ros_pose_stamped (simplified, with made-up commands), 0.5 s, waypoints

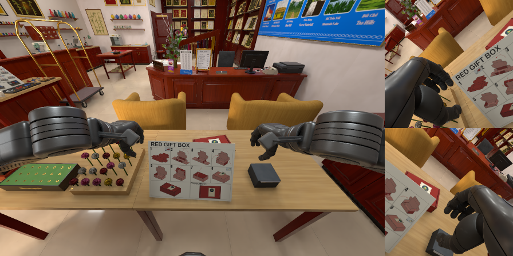R 369 -203 1187, 17 2 -99, 98 8 17, 36, tips 15 21 124, 21 72 125, 4 72 125, -13 73 122, -28 75 109. L 371 197 1186, 17 -1 -99, -98 8 -17, 36, tips 15 -21 124, 20 -72 125, 4 -72 125, -13 -73 122, -27 -75 109. Base. Head 2 38. Camera 77 3 1497, 79 2 -61, 3 -100 0
right_pose: {position: {x: 0.3688, y: -0.2029, z: 1.1866}, orientation: {x: 0.674, y: 0.734, z: 0.064, w: 0.057}}
right_gripper: {position: 0.0364}
right_thumb: {thumb_x: 0.0149, thumb_y: 0.0208, thumb_z: 0.1244}
right_index: {index_x: 0.0212, index_y: 0.0723, index_z: 0.1255}
right_middle: {middle_x: 0.0038, middle_y: 0.0721, middle_z: 0.1252}
right_ring: {ring_x: -0.0127, ring_y: 0.0730, ring_z: 0.1215}
right_little: {little_x: -0.0277, little_y: 0.0748, little_z: 0.1089}
left_pose: {position: {x: 0.3710, y: 0.1974, z: 1.1861}, orientation: {x: -0.674, y: 0.734, z: -0.063, w: 0.058}}
left_gripper: {position: 0.0362}
left_thumb: {thumb_x: 0.0151, thumb_y: -0.0210, thumb_z: 0.1245}
left_index: {index_x: 0.0204, index_y: -0.0719, index_z: 0.1249}
left_middle: {middle_x: 0.0038, middle_y: -0.0725, middle_z: 0.1254}
left_ring: {ring_x: -0.0127, ring_y: -0.0729, ring_z: 0.1215}
left_little: {little_x: -0.0273, little_y: -0.0754, little_z: 0.1094}
base: {forward: 0.0000, left: 0.0000, turn_left: 0.000}
head: {pan: 0.030, tilt: 0.658}

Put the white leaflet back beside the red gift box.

finished: true
